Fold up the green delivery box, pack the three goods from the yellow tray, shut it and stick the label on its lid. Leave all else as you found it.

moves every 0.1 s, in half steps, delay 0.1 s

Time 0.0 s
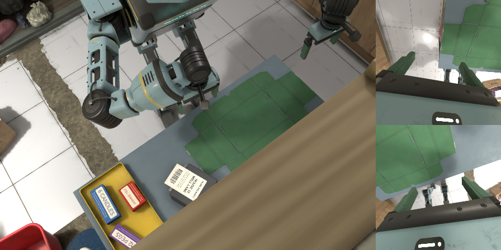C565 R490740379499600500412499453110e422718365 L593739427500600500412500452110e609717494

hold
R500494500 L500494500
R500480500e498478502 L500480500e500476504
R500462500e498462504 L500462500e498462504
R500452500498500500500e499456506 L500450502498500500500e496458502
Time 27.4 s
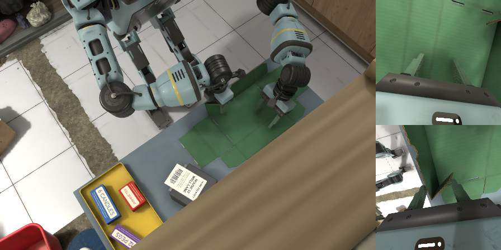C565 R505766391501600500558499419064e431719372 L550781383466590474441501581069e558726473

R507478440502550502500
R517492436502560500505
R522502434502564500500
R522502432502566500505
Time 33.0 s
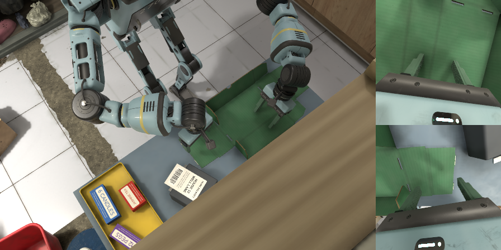C565 R486775360503600503431504427090e409725370 L550781383466590474441501581069e558726473

R500542498
R506528501
R509518505
R513510510
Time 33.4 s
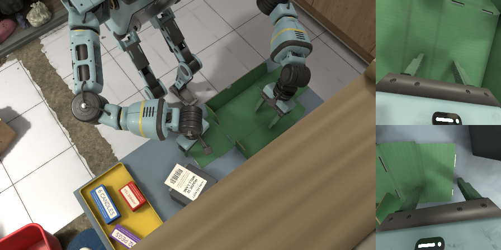C565 R486783360502600503432503427090e410728371 L550781383466590474441501581069e558726473

R519510514
R519510512
hold
hold
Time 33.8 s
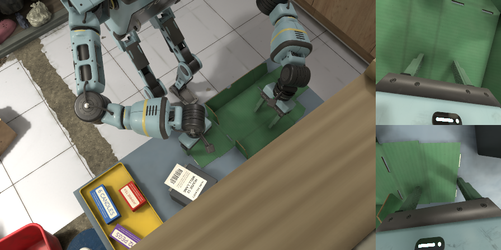C565 R488783361502600502431503427090e412728371 L550781383466591474441501581069e558726473

R511496505487500487500
R510484503477502473500
R514482500475510471500
R518484498479522475500
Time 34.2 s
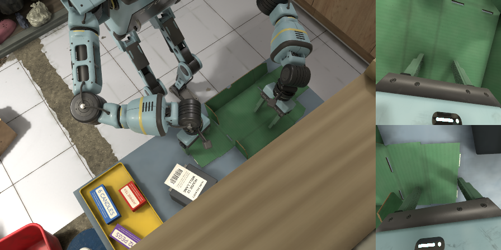C565 R488781361513599491430502429091e405729371 L550781383466590474441501581069e558726473

R522480498486530484500
R526474501497530494500
R533466512504520498500
R536464520508506501485e539482496
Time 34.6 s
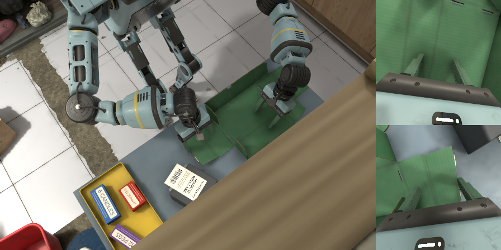C565 R491776360516596479416502445092e408729371 L550781383466590474441501581069e558726473

R526476517510496501500
R515494512512492501468
R502502502514492504500
R498500500514492504474
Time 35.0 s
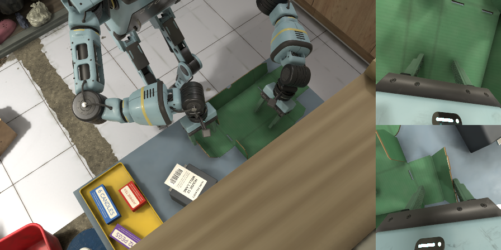C565 R495771363513598485417503444058e412726370 L550781383466590474441501581069e558726473

R496498498514492504500
R498496498513494506473
R500496498513498508500
R500496498511498507476
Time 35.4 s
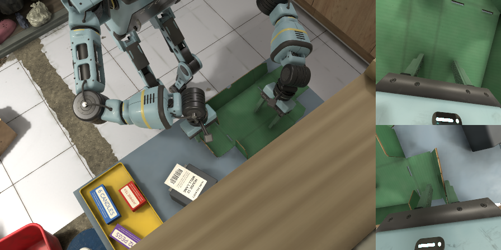C565 R493770362510599495420505440017e413725370 L550781383466590474441501581069e558726473

R500496498511498507500
R500496498509500507500
R500498498506500505500
hold
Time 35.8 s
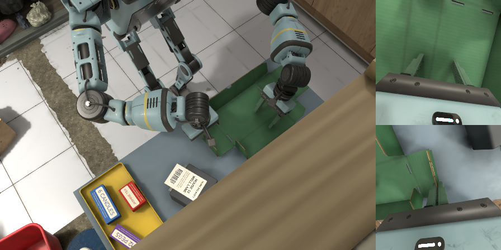C565 R493769363505600502420506440002e415724370 L550781383466590474441501581069e558726473

hold
hold
R506488501503500506500
R515472506
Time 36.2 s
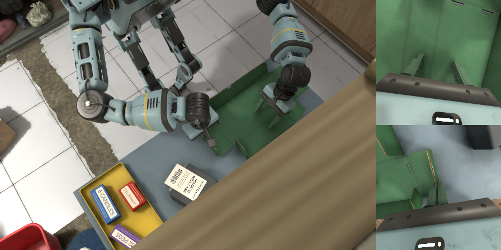C565 R493769363506600502420506440002e416724370 L550781383466590474441501581069e558726473

R527454513504500504500
R536446520
R547450529
R551462534
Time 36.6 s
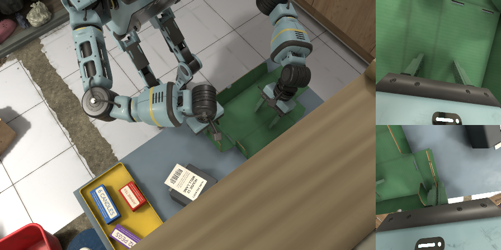C565 R498758366502600503420503440002e424719371 L550781383466590475441500581069e558726473

R547476531
R538488524504500498514e533488508
R523496513504500500506
R512500503502500500513
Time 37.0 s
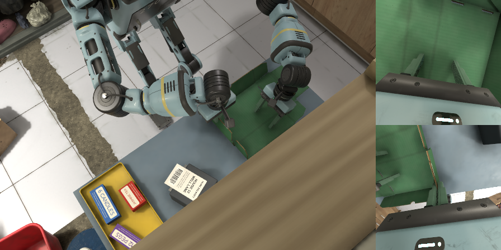C565 R507753372502600503420504440010e432716372 L550781383466590474441501581069e558726473

hold
hold
hold
R500502498502500500505
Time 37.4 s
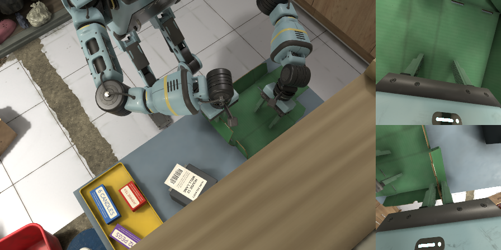C565 R507753372502600504420504440016e432716372 L550781383466590474441501581069e558726473

hold
R500500498500500500507
R498484496e494480495
R495468491500498500508e491462491 L496518502
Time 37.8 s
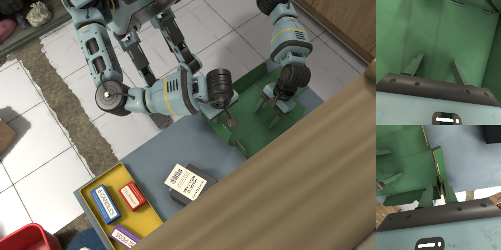C565 R507752372502600504420504440028e431715372 L550781383466590474441501581069e558726473

R497462490500492496500e493464491 L500504502502500500500
R505470491501482494506e496484498 L504486502
R519486492497464488500e502494500 L510460503502498500500
R531502495496446483505 L515436506
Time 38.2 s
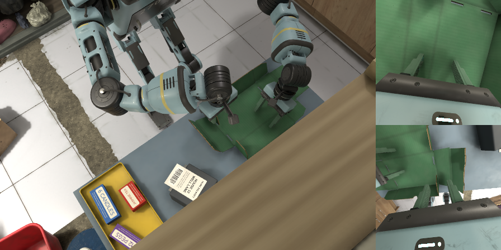C565 R508745370507600504430508429042e430710371 L551777383466591475440500580070e559724474

R535512494496438481500 L524422517
R537514494496438479506 L529414529500500498503e539458531
R537514496496436479500 L515434560505500492500
R536514498496436479506 L496464592512500487504
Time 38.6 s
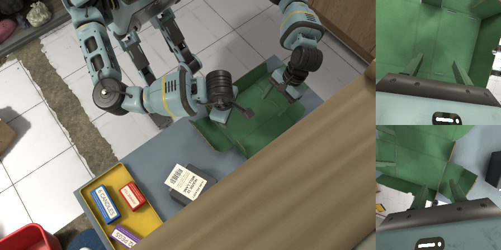C565 R516748369519598507472513405053e432712372 L556761391469592476440501580073e568716481

R536512498496436479500 L482492609514500485500
R537512496494436479505 L473508612514500483503
R534514498494436479500 L469516613514500483500e536496574
R532516500496436479506 L469514613514500483504
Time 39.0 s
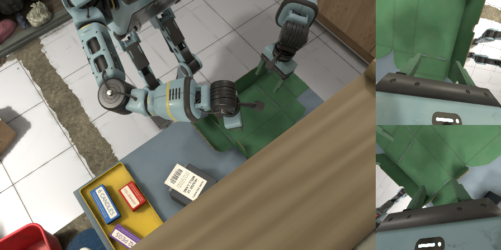C565 R524751368528595516522510403064e435715373 L550761414480597484440501580080e577716498

R530516501496436479500 L471512613514500483500
R530524505496440479500 L471514613516500484503
R540554517497462488500e530518521 L472514609516500484500
R549582526 L472512602514502483500
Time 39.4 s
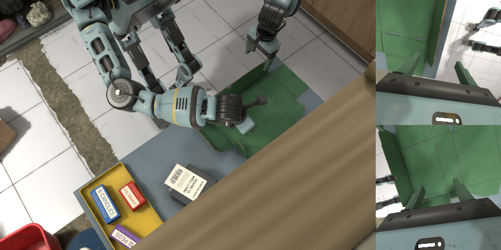C565 R531758369532591526559502420070e441718377 L544763439493600494439501580087e582715510

R541590525 L479510580512502487500
R526584519 L486506553509500493500
R513570510 L493504525504500496500
R504562504 L497502508502500498504
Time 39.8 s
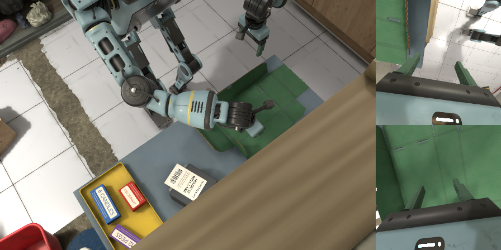C565 R538775374532591527560502420070e448726383 L540764451500600500440500580087e583715515

R500548502
R500530500
R498522500 L500500500500500500497
R498528500500500500500
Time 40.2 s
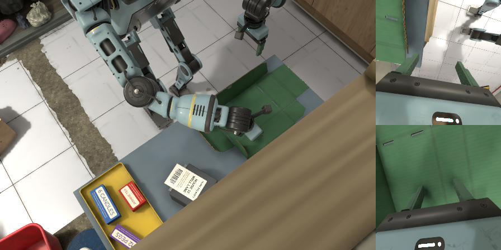C565 R538781374533591526560501420070e448729384 L540764451501600500440500580089e583715515

R498528500
R498528500
L502502496
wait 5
L505502494
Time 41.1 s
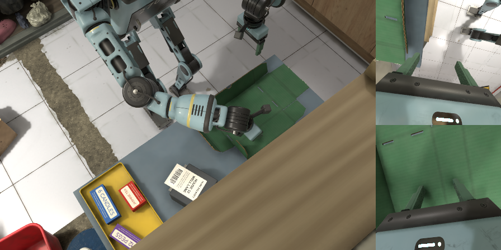C565 R538781374534591525560500420070e447729384 L540764451501600500440500580088e583715515

hold
L505502494
hold
hold
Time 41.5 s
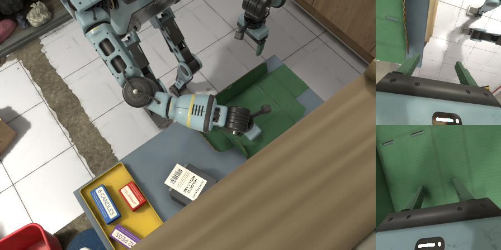C565 R538781374534591525560500420070e447729384 L540764451501600500440500580088e583715515

L502524498e502500504
L505544492e498510500
L519550474
L535546454500500502500
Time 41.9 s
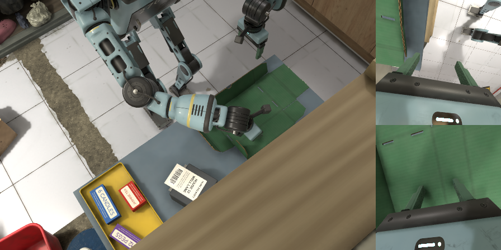C565 R538781374534591525560500420070e447729384 L542771449501600500440500580088e582717514

L547530439
L547512427
L523506420
L495508419
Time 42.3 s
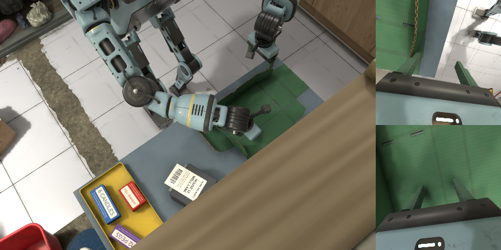C565 R538781374534591525560500420070e447729384 L551774434500600499439501579088e580719506

L473508422
L461506431502502500483
L458506443
L459502451500500502461e472496447
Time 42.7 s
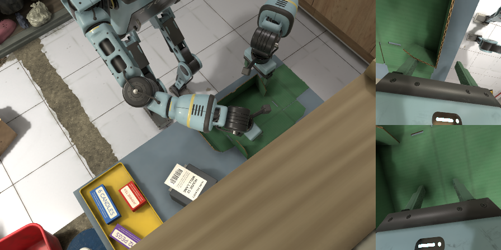C565 R538781374534591525560500420070e447729384 L543775420501600500440500580074e573720490

L468502464
L477502475500500500468
L487502487
L495502493500500500475
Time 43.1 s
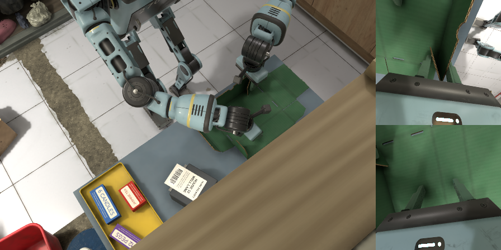C565 R538781374534591525560500420070e447729384 L537775415500600500439500579027e569719484

L498502496
L500502496500500500495
hold
L498502498502502502507
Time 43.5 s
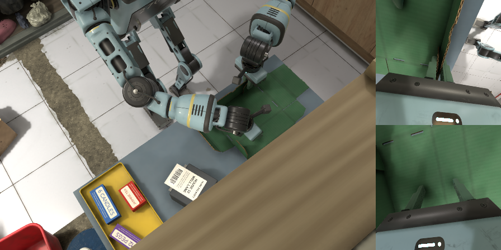C565 R538781374534591525560500420070e447729384 L537775414501600499439501579010e569719484

L500500498
L502498498502500502525
L508494499500500500500
L510490499500500500522
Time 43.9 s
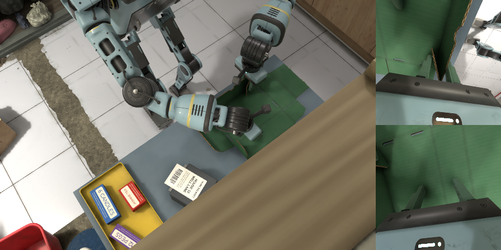C565 R538781374534591525560500420070e447729384 L537774414500600500439500580036e569719484

L515468506
L525446511500498500513
L540444502500482500500
L547458491502466502505
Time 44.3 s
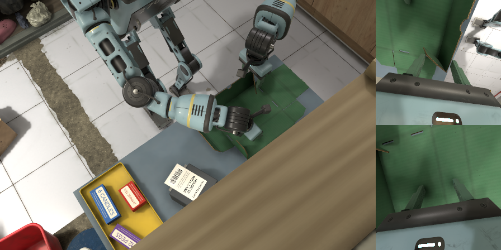C565 R538781374534591525560500420070e447729384 L542764416500600499435501576064e572715487

L555478476502450502500
L558494464502440502505
L559502458500436502500e490492481
L561504457500434500506e488490479
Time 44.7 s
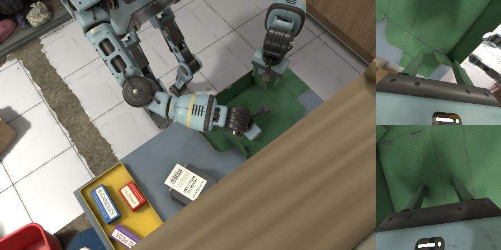C565 R538781374534591525560500420070e447729384 L554761410498600500409498542074e571713485

L561504459500436500500e485492474
L561504459500436500505
L561502457500434502500
L559506458500434502505
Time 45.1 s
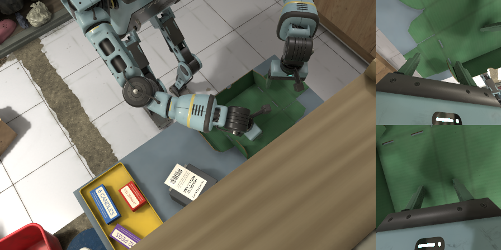C565 R538781374534591525560500420070e447729384 L567761402497600500400497494085e567711478

L553512462500436500500
L546524469500442500500
L535558476500464500500
L524588483500488500500
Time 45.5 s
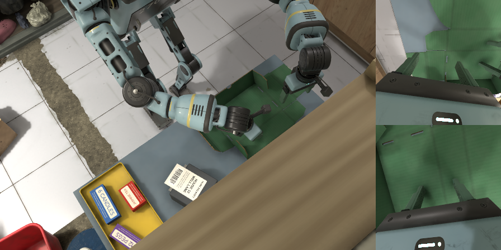C565 R538781374534591525560500420070e447729384 L577767396496600499411496455090e560712470

L511584489
L505562494
L502542496
L500532496
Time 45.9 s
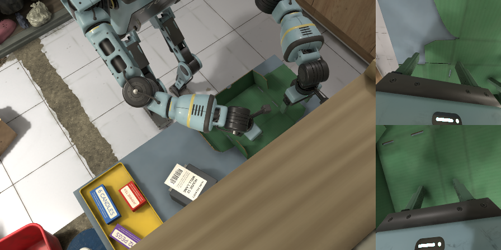C565 R538781374534591525560500420070e447729384 L578781395497600499411496454090e555718467

L495522493
L489512489
L484510484
L482510482
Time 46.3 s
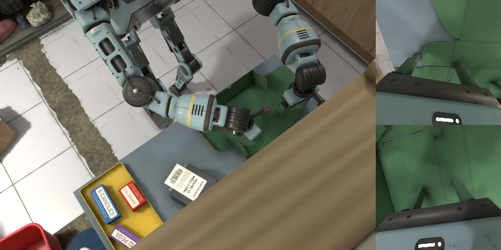C565 R538781374534591525560500420070e447729384 L577783394497600499411497454089e553719466

hold
hold
L489510489
hold
L491510489498502500500
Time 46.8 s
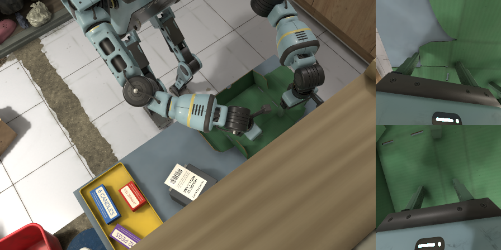C565 R538781374534591525560500420070e447729384 L576783393497600499411497454090e552719465

L491504489490502497500e535506530
L493496491483502492500
L495490493479502492500
L495484493477496491500
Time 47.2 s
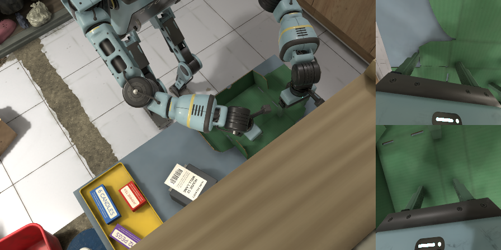C565 R538781374534591525560500420070e447729384 L576782393503599489411498454091e561720474

L495486487473484489500
L494488483477474489500
L494482479489468495500
L489472477498474500500
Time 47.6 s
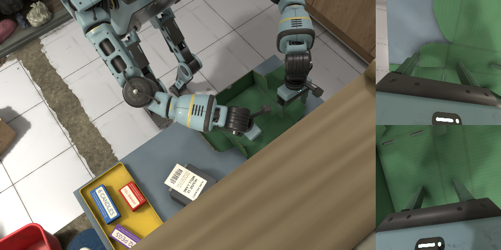C565 R538781374534591525560500420070e447729384 L577777390515596477421497439091e566720480

L475462473504486504500
L465464472507500511490
L461474471508510517500
L463486474507514523477
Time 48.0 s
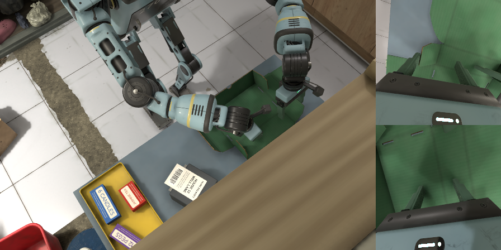C565 R538781374534591525560500420070e447729384 L571770386510598482423496437081e561716472

L469490474505510531500
L473494475504506535500
L473500475502504534485
L471518475494504532500
